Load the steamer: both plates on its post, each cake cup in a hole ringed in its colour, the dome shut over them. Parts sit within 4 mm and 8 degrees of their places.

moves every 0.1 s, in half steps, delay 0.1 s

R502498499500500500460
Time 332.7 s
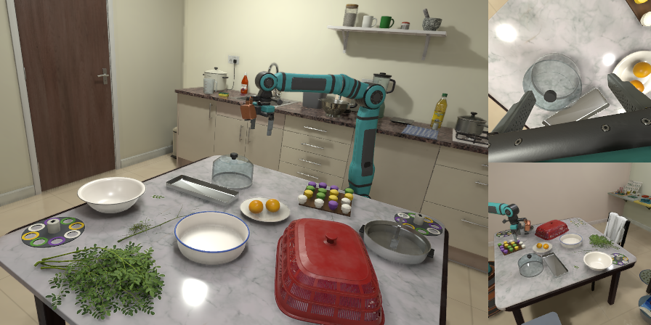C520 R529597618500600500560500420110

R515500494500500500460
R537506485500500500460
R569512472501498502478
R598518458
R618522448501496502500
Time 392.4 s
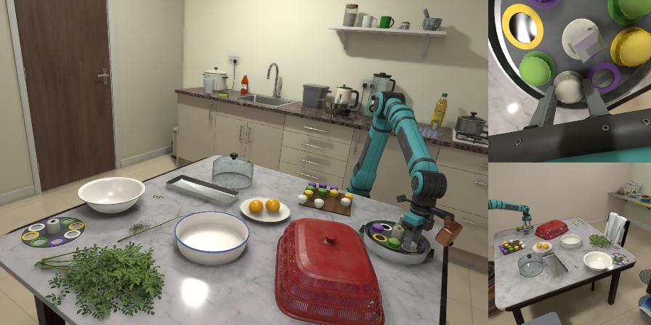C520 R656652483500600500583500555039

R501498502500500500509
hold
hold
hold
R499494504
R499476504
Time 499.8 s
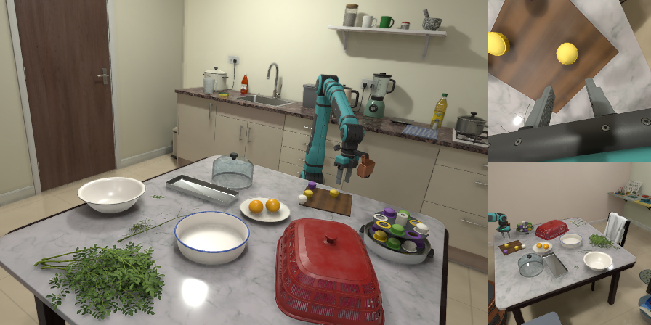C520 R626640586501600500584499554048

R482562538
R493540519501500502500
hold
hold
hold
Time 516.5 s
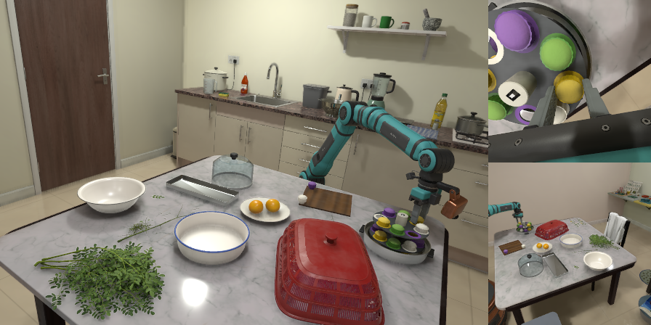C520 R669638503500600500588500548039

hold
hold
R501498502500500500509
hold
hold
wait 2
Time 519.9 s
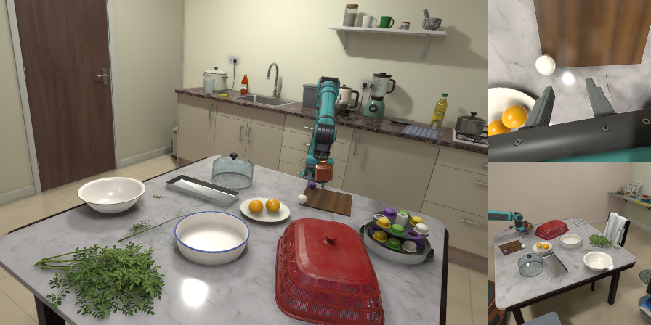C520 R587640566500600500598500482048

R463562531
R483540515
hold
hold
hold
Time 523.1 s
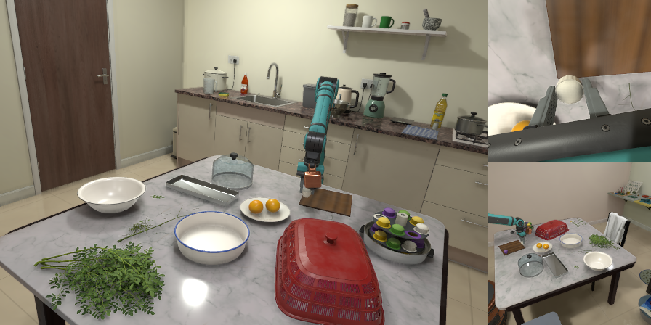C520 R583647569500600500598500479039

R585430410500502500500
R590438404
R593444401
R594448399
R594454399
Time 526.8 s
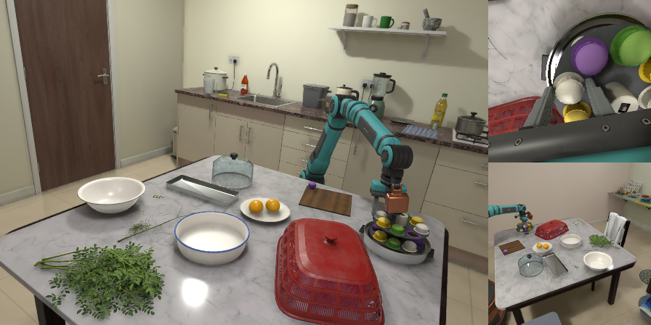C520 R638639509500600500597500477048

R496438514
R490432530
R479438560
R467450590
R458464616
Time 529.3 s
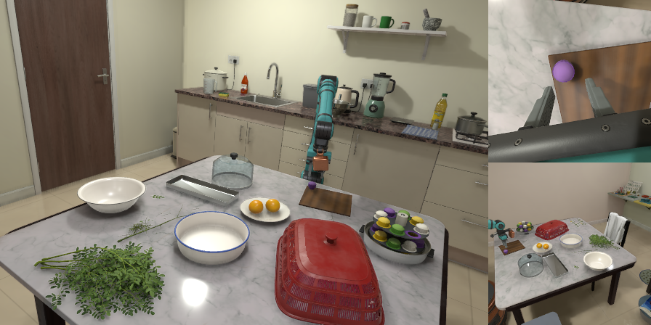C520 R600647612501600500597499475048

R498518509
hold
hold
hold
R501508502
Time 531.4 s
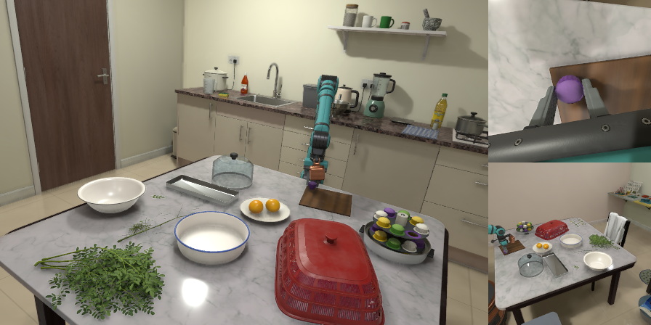C520 R599658614500600500597500475038

R521424455500502500500
R533418424500506500500
R543422401500510500500
R549428387500514500500
R553436379500516500500
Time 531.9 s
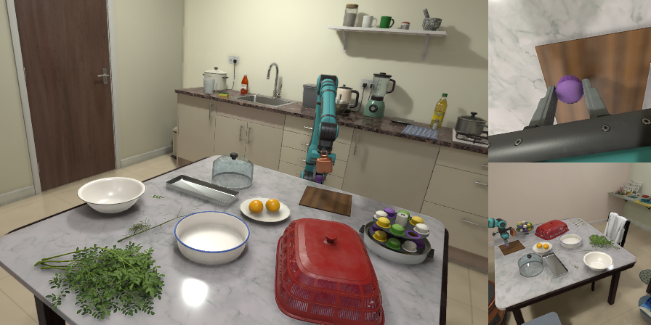C520 R604643601500600500596500471038

R556442374500520500500
R556448372500522500500
R555452370499524498500
R555454370499526498500
R557456370499526498500
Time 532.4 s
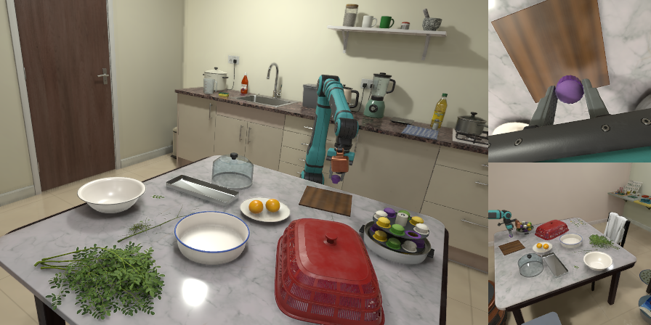C520 R614633578499600500591501459038

R557458370500528500500
R557460370498528501500
R557462370498530501500
R555462370498530499500
R555464370499530498500
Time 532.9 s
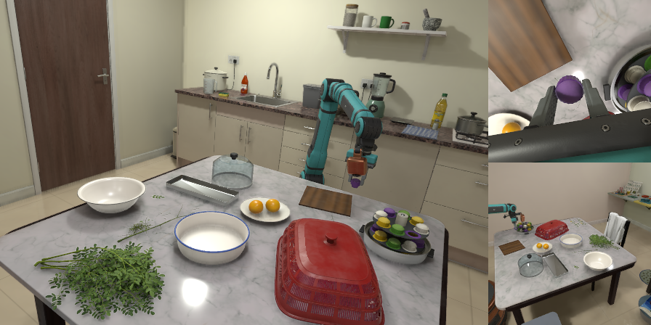C520 R627624549499600500580501441038

R555466368499528498500
R557468368500528500500
R558470367498526501500
R557474368498526501500
R558478367498524499500
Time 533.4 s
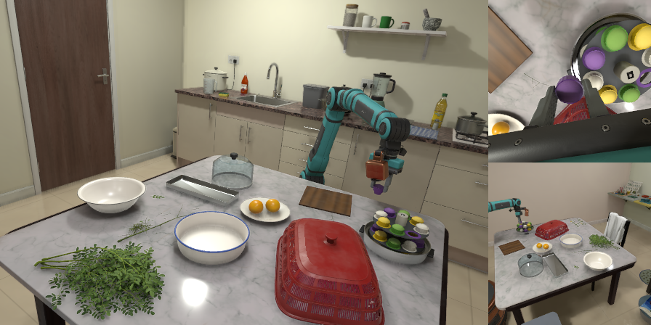C520 R639618522499600500567501426038

R556484366499524498500
R556494366499522498500
R557508368500518500500
R552526382500514500500
R543548403
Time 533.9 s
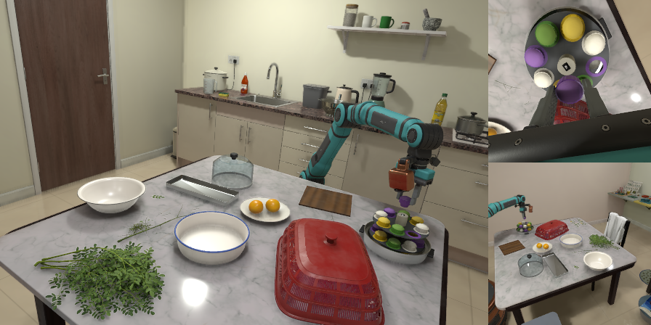C520 R651617494500600500555501416038

R527558434
R515558465498502499500
R506544486
R501526498
hold
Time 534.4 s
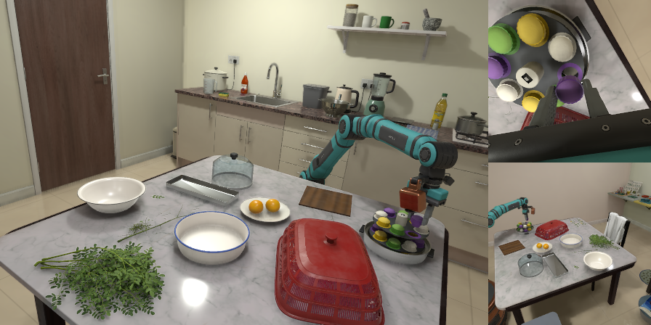C520 R655628483500600500552500415038

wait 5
R499496504
hold
hold
hold
R501510502
R501526504
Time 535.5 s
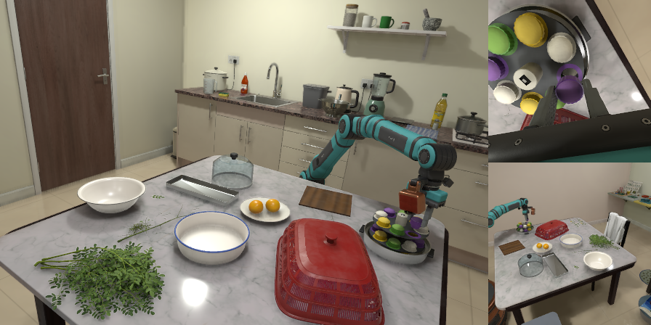C520 R655629483500600500552500415038

R501540504
R501542502
R501534502
R501524502
R499514502
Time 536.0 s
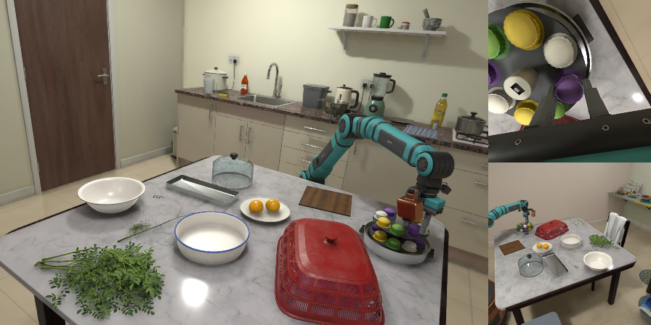C520 R656636483500600500552500415038

R499508504
hold
R501500502
hold
R501498502500500500509
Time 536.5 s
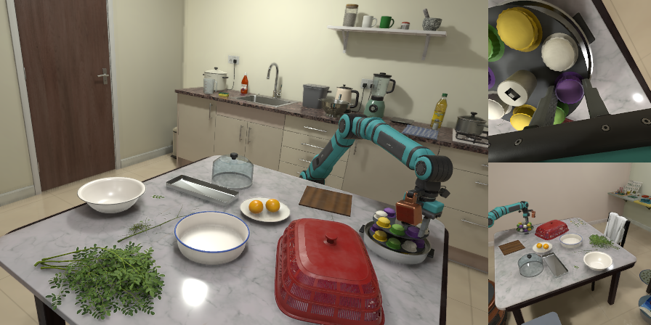C520 R656639483500600500552500415038

hold
hold
hold
R499492502
R499476502
R499456502
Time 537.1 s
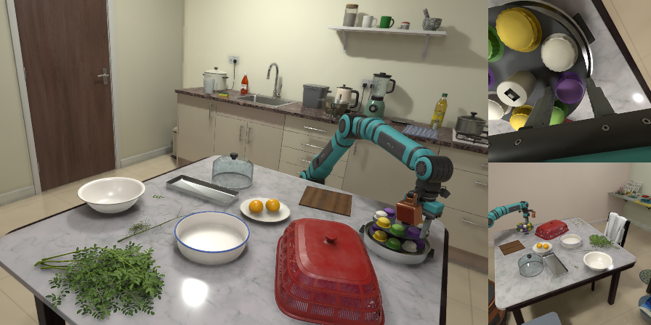C520 R656638483500600500552500415047

R494428508
R486410516
R464404535
R439410557500500500509
R418426577
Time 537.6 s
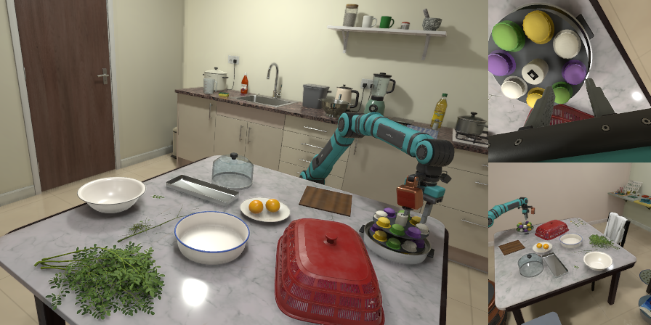C520 R653624486500600500552500415048

R404440589
R398458595
R395468598
R393474599
R393480600
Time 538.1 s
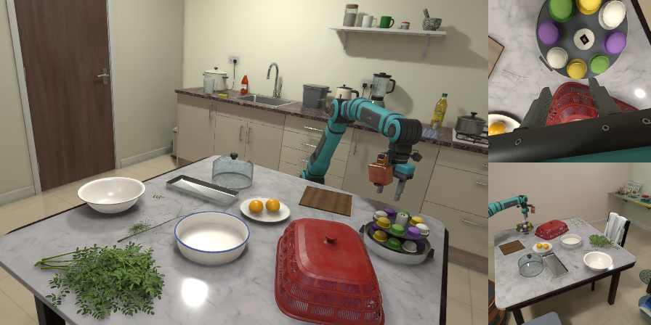C520 R635615501500600500552500415056

R393484600
R393488600501498502500
R391490601
R393492599
R391496599
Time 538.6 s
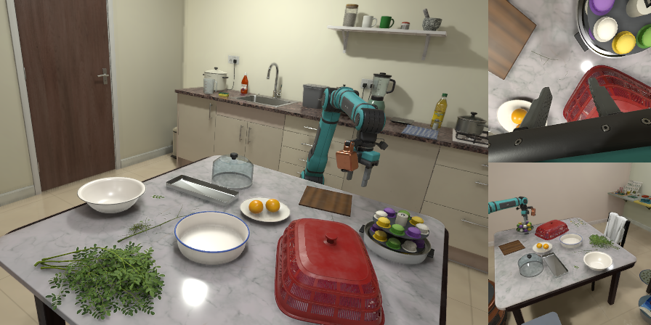C520 R613612521500600500553500415056

R391496601
R391498601
R393498600
R393498600
R393498600500498500500
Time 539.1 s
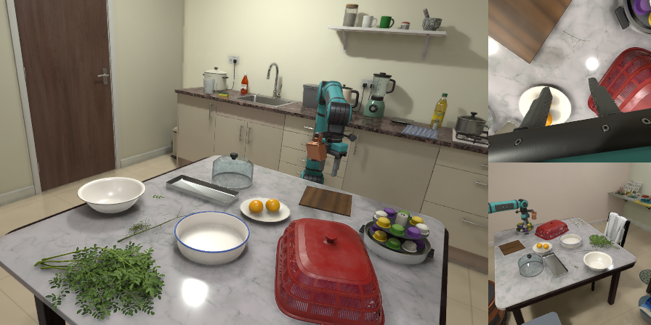C520 R589612542500600500553500415056

R393498600
R391498601
R391500601
R391498601
R393500600
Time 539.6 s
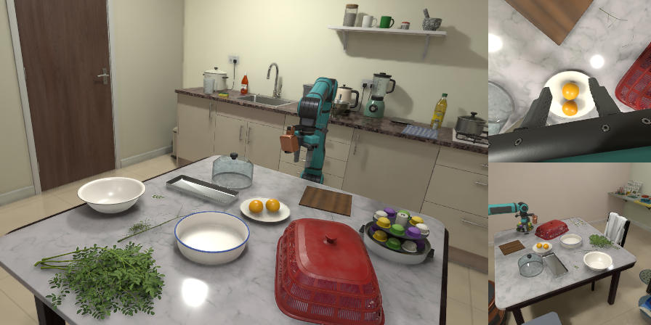C520 R567613562501600500554499416056

R393498599501498502500
R393500599
R393500599
R393502600
R393502600
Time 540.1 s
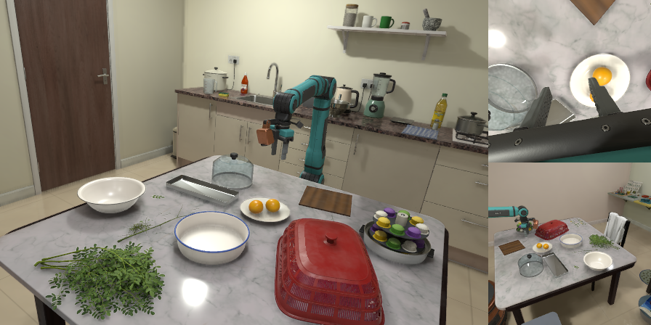C520 R545613581501600500554499416056

R393504600
R393506599
R393508599
R393510599
R393514599
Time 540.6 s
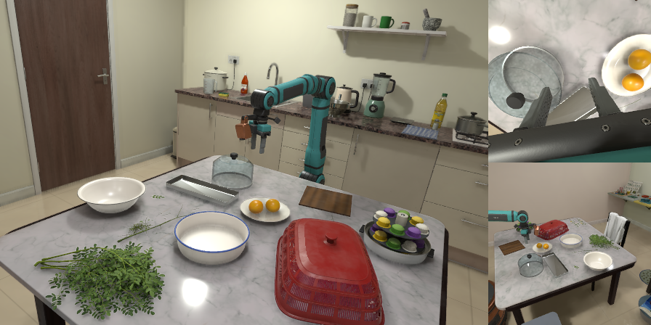C520 R525614599501600499554499416056

R394520596
R401528592
R413536582
R436542561
R461542538
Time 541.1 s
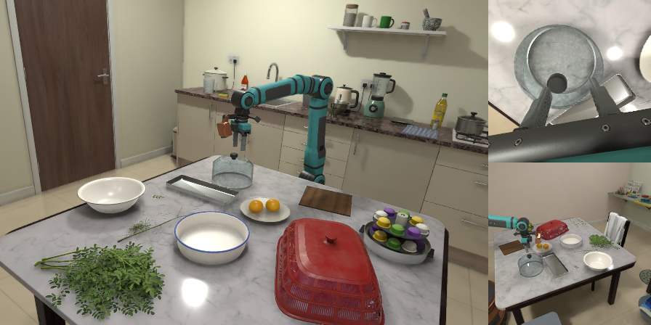C520 R503620619501600499554499416056

R482530517
hold
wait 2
R502498499
hold
hold
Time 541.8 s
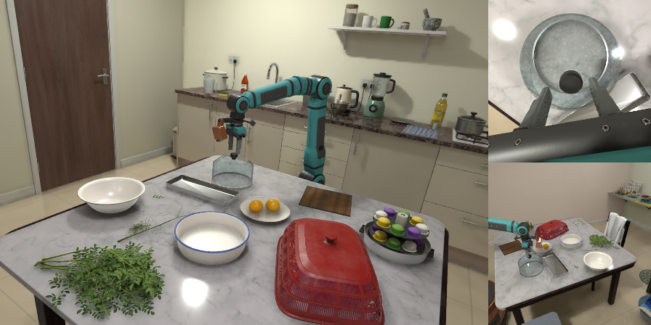C520 R499625622500600500554500416056

hold
R504498499
hold
hold
R504498499
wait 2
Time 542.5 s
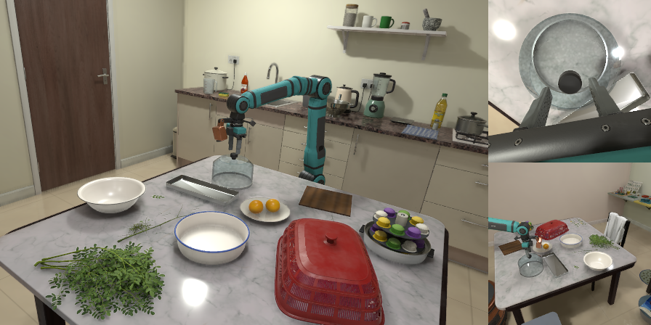C520 R499625622500600500554500416056

hold
R502510501
R502520501
R502530501
R502532499
R502526499
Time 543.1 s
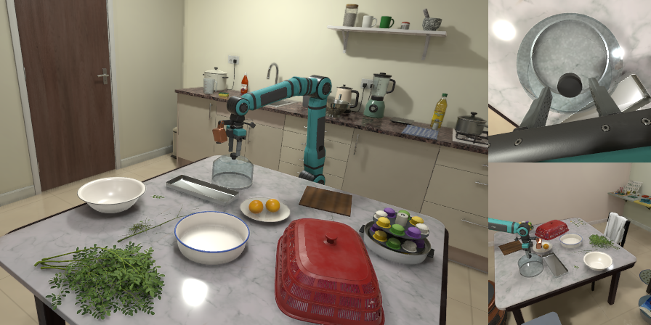C520 R499628622500600500554500416056

R502520501
R502510501
R502504501
hold
hold
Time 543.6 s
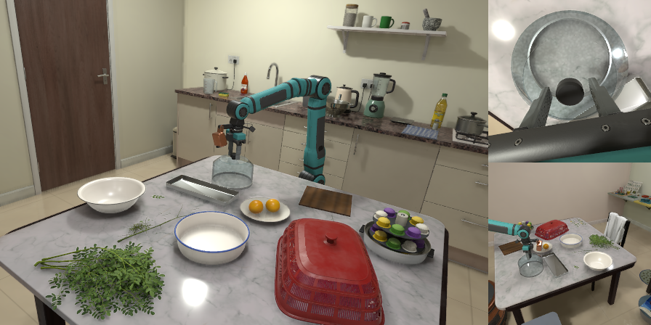C520 R499632622500600500554500416056

R502498499500500500473
hold
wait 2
R502494501
R504488505
R505482511500500500504
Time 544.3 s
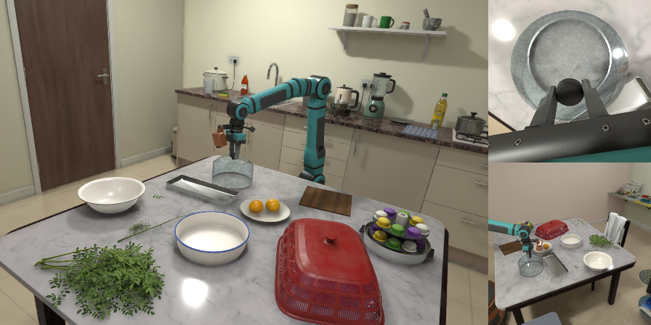C520 R499632622500600500554500416037

R507476517
R507472519
R507466517
R507456510
R511442503
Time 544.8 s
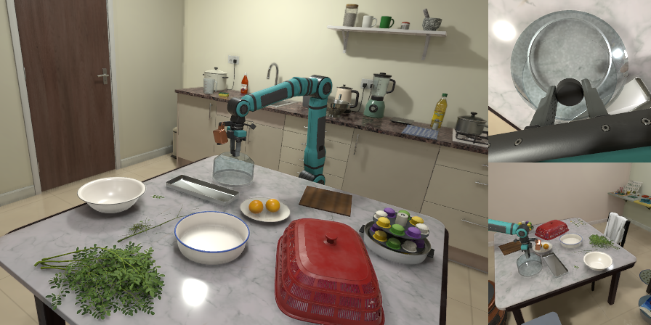C520 R500629624500600500554500416037

R527430484
R550422463
R575420440
R593428424
R603438415
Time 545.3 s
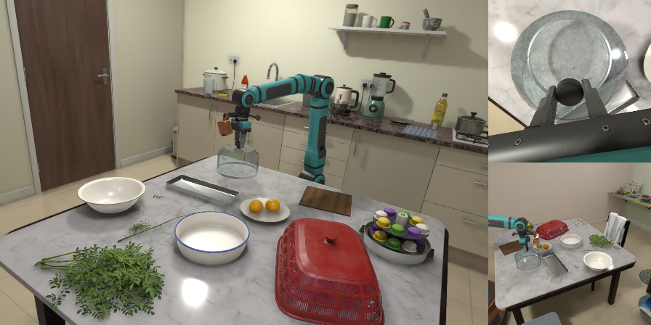C520 R505618622500600500554500416037

R606448412
R610454411
R610460411
R612464411
R612468409
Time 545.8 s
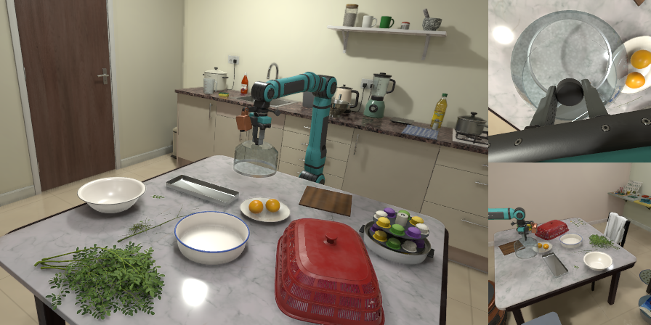C520 R527606603500600500554500416037

R613470406
R613472406500498500500
R613474408
R612476409
R612478409
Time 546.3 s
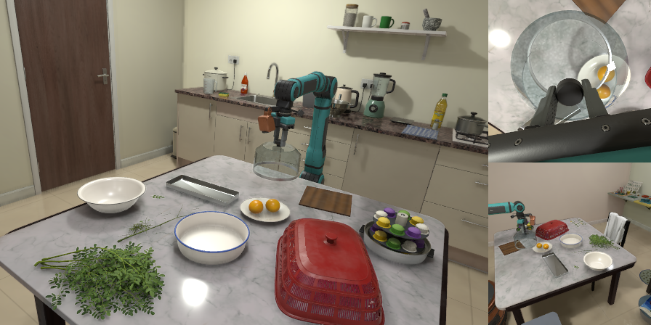C520 R550600584500600501555501416037

R613478408
R613478408
R613478408
R612478409
R611478407498498499500
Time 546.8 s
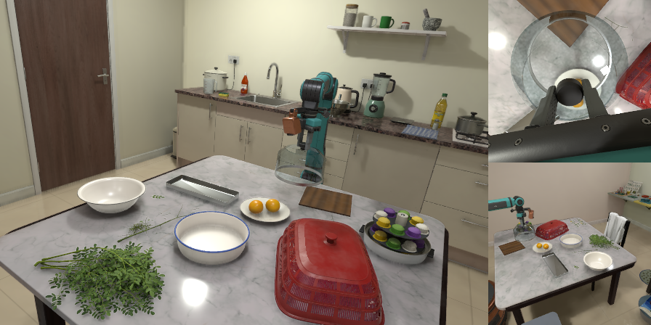C520 R572596566499600501555501416037

R612478409
R612480409
R612480409
R611480407
R611480407
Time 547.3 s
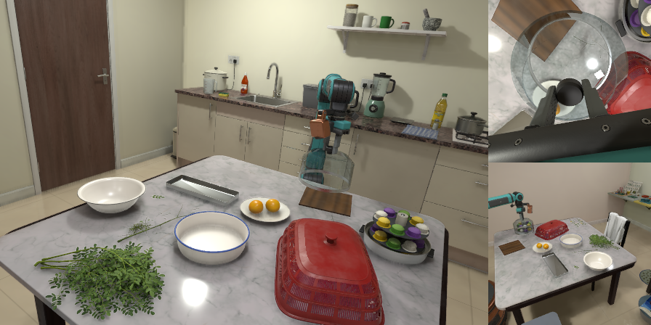C520 R595593547500600500556500417037

R612480409
R612482409
R612482409
R612484409500498500500
R612486409
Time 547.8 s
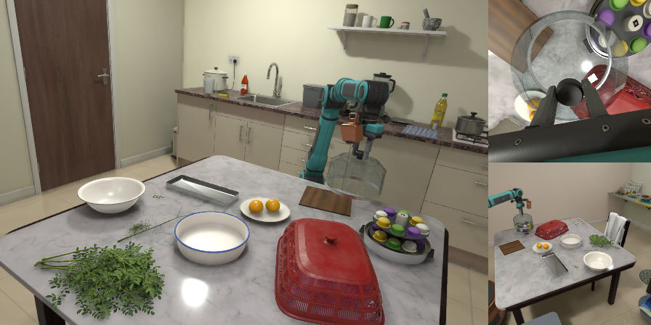C520 R618590528500600500556500417037

R612490411
R612494411
R608500412
R603508417
R586520430
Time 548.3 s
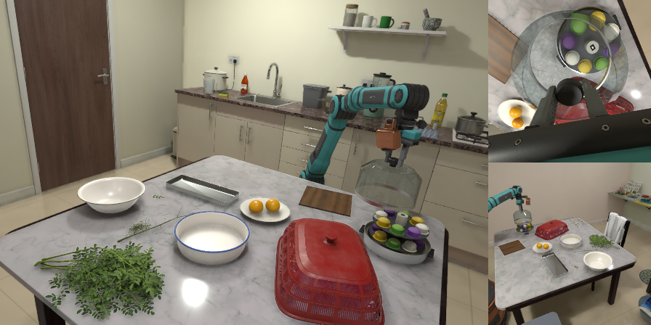C520 R640588510499600500556501417037

R559528452
R534528474
hold
hold
hold
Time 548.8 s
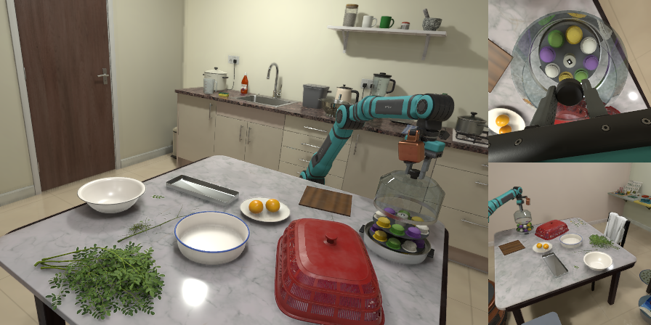C520 R652594499500600500556500417037

hold
hold
hold
R499494504
R498494507
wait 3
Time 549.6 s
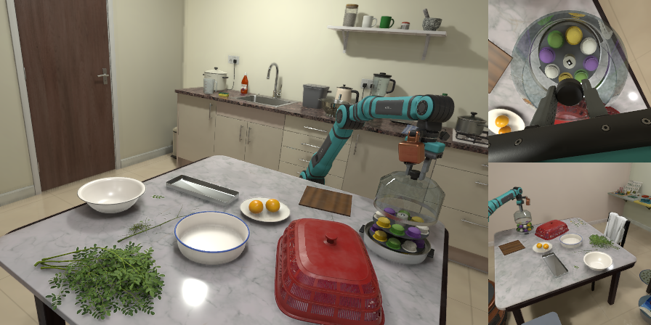C520 R653594500500600500556500417037

hold
R499508502
R497524503
R497546503
R497558503
R499568504
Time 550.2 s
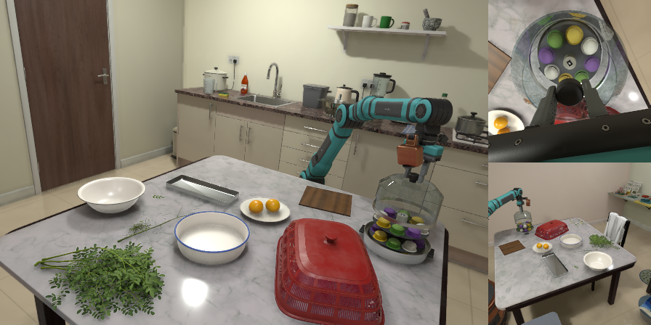C520 R652597500500600500556500417037

R499574504
R501576502
R501572502
R501564502
R499552504
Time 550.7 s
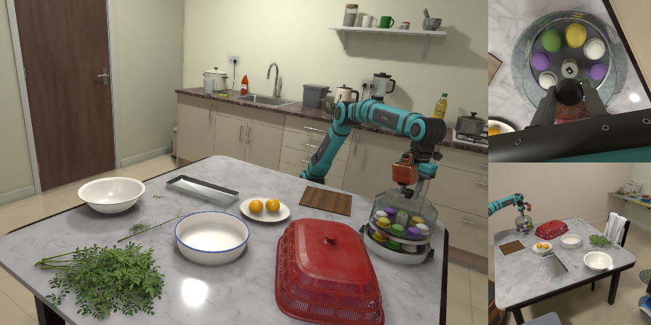C520 R652612500500600500556500417037

R499540504
R499530504
R499518502
R499510502
R499504502
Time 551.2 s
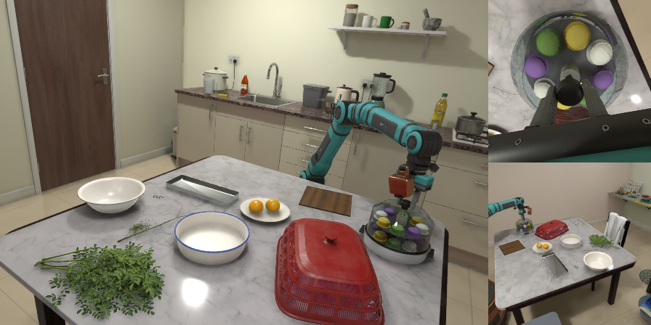C520 R652623500500600500556500417037

hold
hold
R501500502500500500519
hold
hold
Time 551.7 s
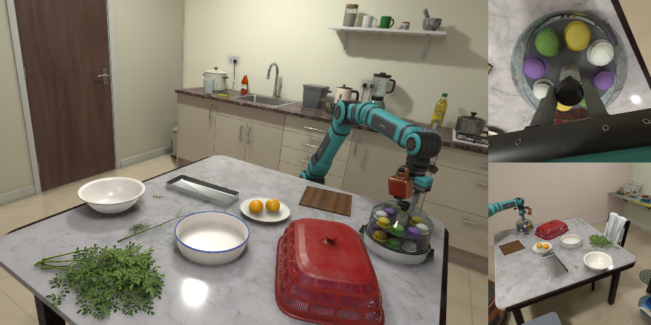C520 R652624500500600500556500417038

hold
R499492504
R499474504
R499452504
R500424506
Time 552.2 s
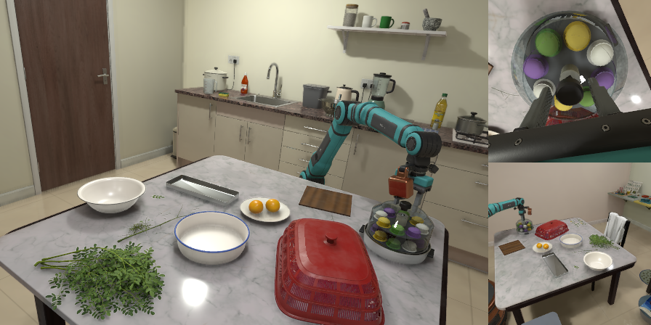C520 R652623500500600500556500417056

R498406515
R495396541
R492396569
R491410586
R491430586
